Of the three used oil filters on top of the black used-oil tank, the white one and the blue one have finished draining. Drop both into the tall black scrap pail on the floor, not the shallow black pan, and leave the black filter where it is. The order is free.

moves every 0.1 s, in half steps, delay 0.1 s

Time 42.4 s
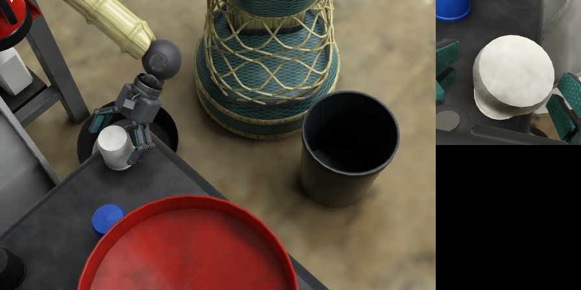C563 R433784392448563442426499567112e376703495

R502498502498500500460
R502500500500500500460
R500500500500500500460
R500498500500500500460
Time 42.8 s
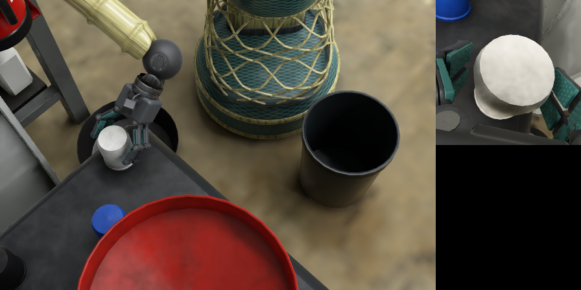C563 R433784392448563442426500567076e376703495

R500500500500500500490
R502500500500500500490
R502496500500500500490
R502482500
R504464501
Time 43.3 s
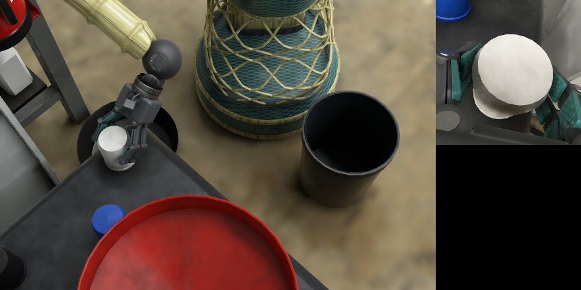C563 R433783392448563442426500567076e376703496

R513444504
R523436505
R529442504
R529458504
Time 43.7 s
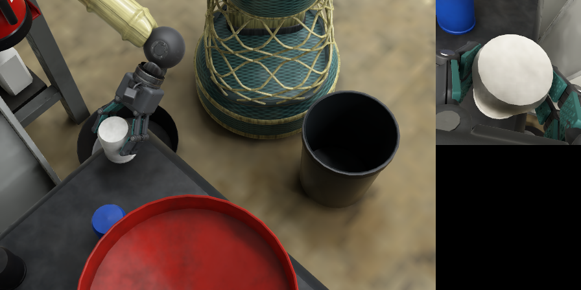C563 R437771393448563442426500567076e378697498

R517478504
R506490501
hold
hold
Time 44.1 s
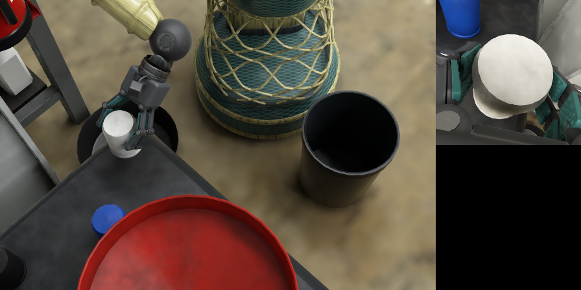C563 R439769393448563442426500567076e380695498

R523486505
R546476510500498500500
R573472517500496500500
R589480520500496500500
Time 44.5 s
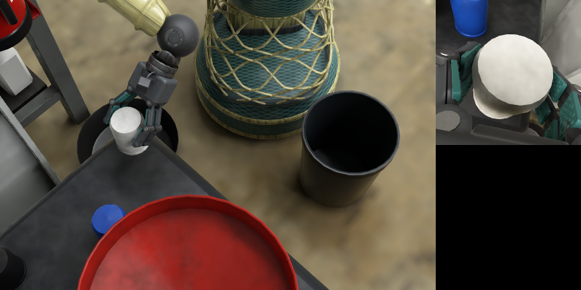C563 R448765395449563441425500566076e385691495

R600494523500496500500
R604506525500494500500
R604514527500492500500
R602522527502492500500e569480444
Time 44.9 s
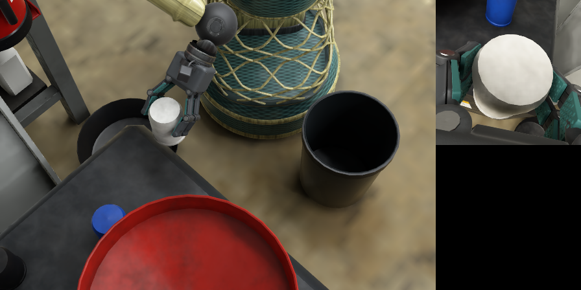C563 R470766400451563439422500563076e400682485

R602530525502490500500
R600536525502490500500
R598540527500488500500
R597542530500486500500
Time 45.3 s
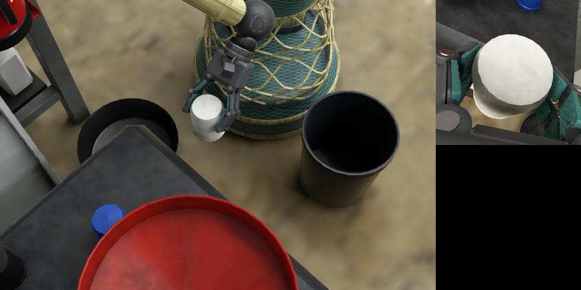C563 R491774405455563436418499557076e416679473

R595546530502486500500
R592548528502484498500
R590550528502482498500
R589554531502482500500
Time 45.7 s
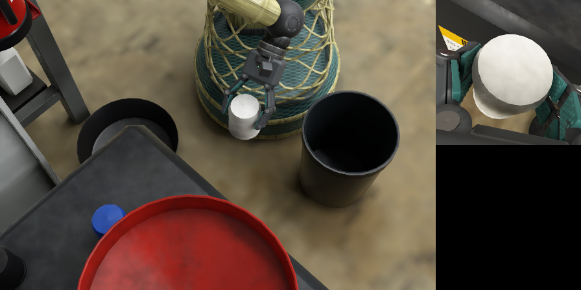C563 R512784411463564432412499547076e434680461

R589556531502482500500
R587558531502480500500
R583560531502476500500
R583562531502474498500
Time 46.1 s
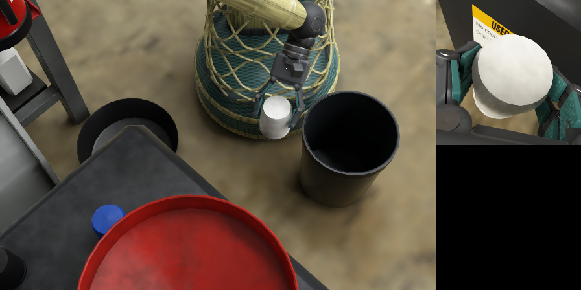C563 R530797418474564428406498533076e452685451

R583564531504474497500
R581564532504474499500
R577566532502472500500
R577568534502470500500
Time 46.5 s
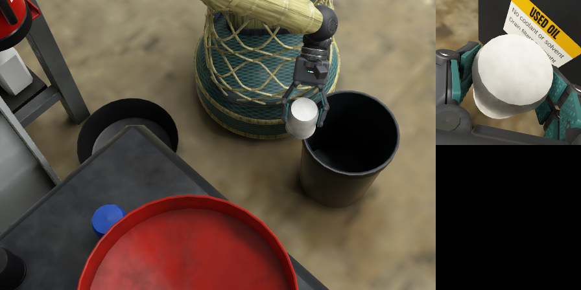C563 R546810424486566426401498517076e465691444

R575572534502468500500
R571572535504468499500
R569574535504466499500
R567576536504464497500
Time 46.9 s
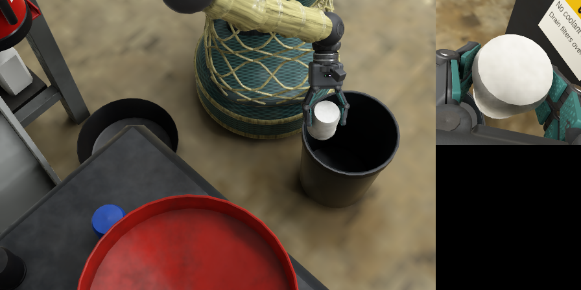C563 R564828432506567426400498491076e483705435

R565578536502464498500
R563580536502464500500e556562481
R561580536504464499500e552560485
R557582537504462499500e542564484
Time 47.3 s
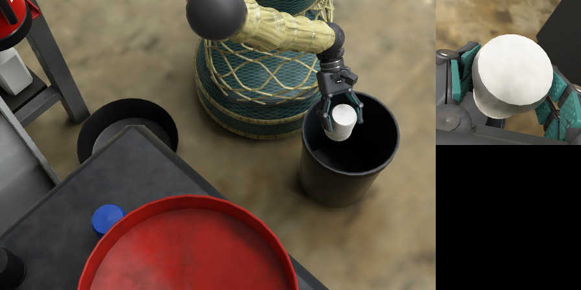C563 R578845440525569432406499465076e496719430

R553584535504462499500e538568485
R551586536504464499500e541572489
R547590536504466499500e537574489
R543592535502466500500e535578491
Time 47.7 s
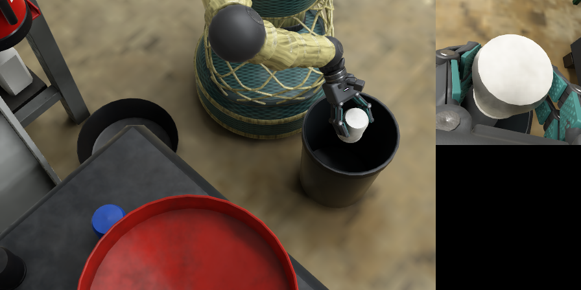C563 R590864447542570442419501442076e505735427

R539594533502468500500e533580494
R534594532502472500500e527582494
R528596527502480500500e528588498
R523596523502488500500e524594501
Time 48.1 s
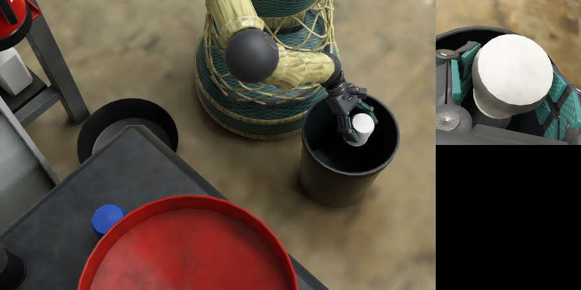C563 R598885454553570452432502427076e512753426

R518588518
R513574510e479608497
R508554501e457598494
R504542497500500500536e453578494
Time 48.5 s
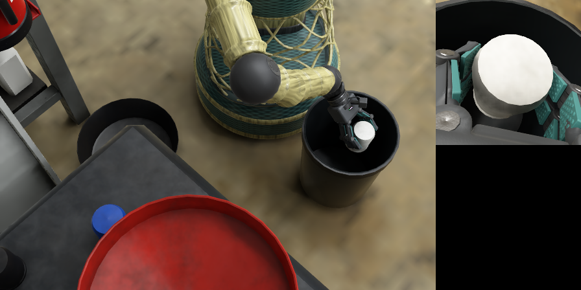C563 R602902457554571454433502426076e510774426

R502522498e471544498
R498506500
hold
hold
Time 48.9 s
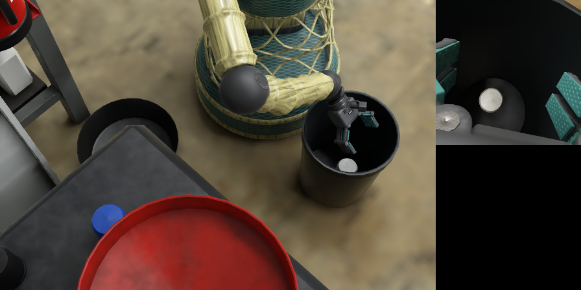C563 R602904456554571454433502425112e507780426

hold
hold
hold
R498500498
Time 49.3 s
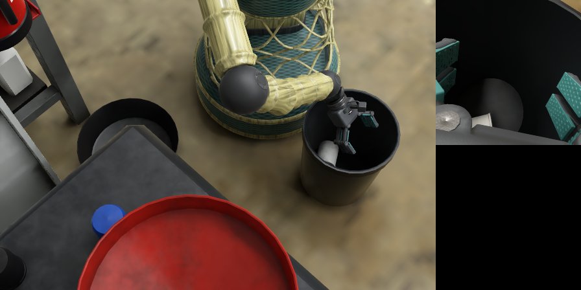C563 R602904456554571454433502425112e507780426

hold
hold
hold
hold
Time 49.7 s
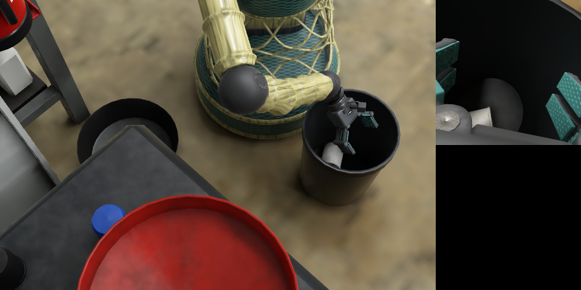C563 R602905456554571454433502425112e506780425

hold
R496482501
R490460499
R479436491
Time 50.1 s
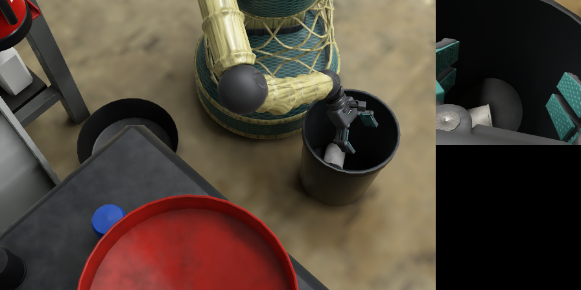C563 R601900456554571454433502425112e505777425

R472420484e464420487
R462408475500502500500
R458406469e449400493
R453406464500504502500e445394497
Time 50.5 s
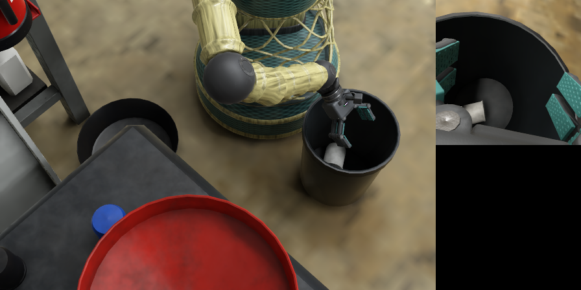C563 R593882451553571453433502426112e495758422

R449408462500506502500e436396500
R446412461e430402507
R446412459500504500500e427402514
R444414457500506500500e426402520
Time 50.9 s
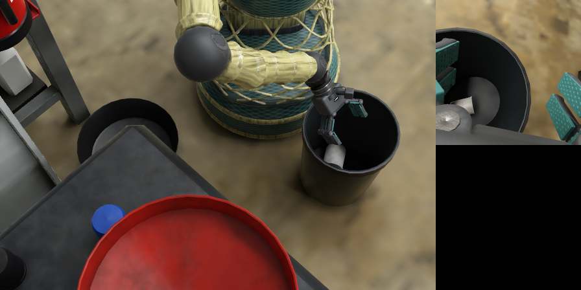C563 R581862443551571452430502428112e481736424

R442416457500506502500
R440420457502506502500
R438420456502506502500
R435422454500506500500e419408545
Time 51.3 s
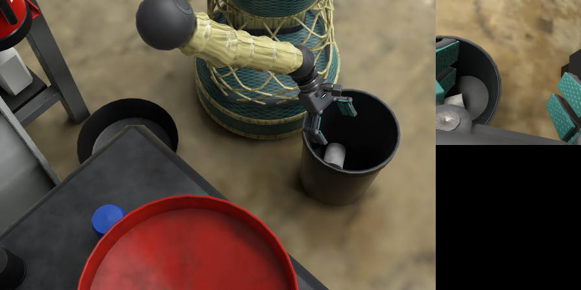C563 R568844433549572450427502431112e463716431

R435422454500504500500
R433424454500506502500
R431426455500506502500
R431428455500506502500
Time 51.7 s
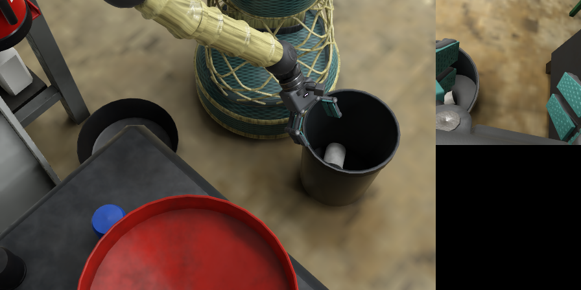C563 R553828424546572449425502434112e446697443

R429430453500506502500
R427430453500506502500e444424578
R425430453e452426583
R423432454500504502500e459430584
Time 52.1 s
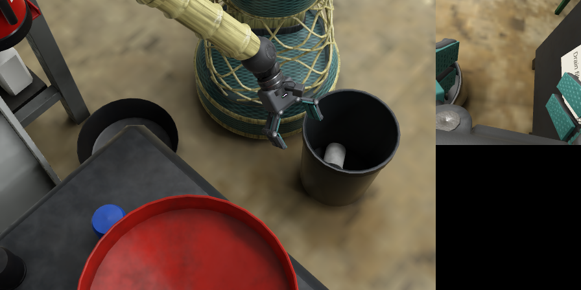C563 R537812414544572447423501437112e432682460

R423436452500506502500e469436583
R423438452500506502500e478438582
R421438452500506502500e486440578
R419440454e496442575
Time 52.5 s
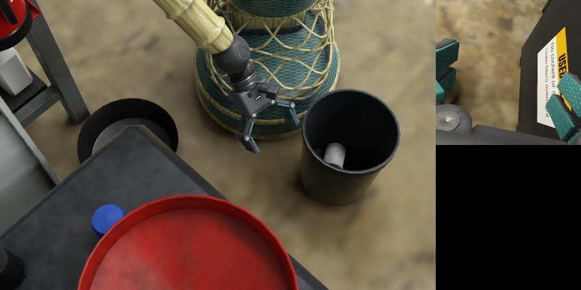C563 R520799404542573446420501440112e425669478

R419442452500504502500e505446570
R419444452500506502500
R417444450500506502500
R415446451500504502500
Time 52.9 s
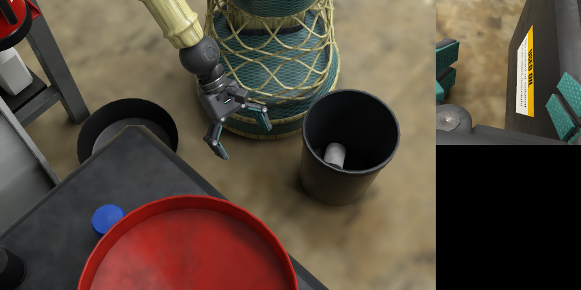C563 R504788395540573445419501442112e425661489

R413450453500504502500
R413452453500504502500
R411454451500504502500
R411454451500504502500
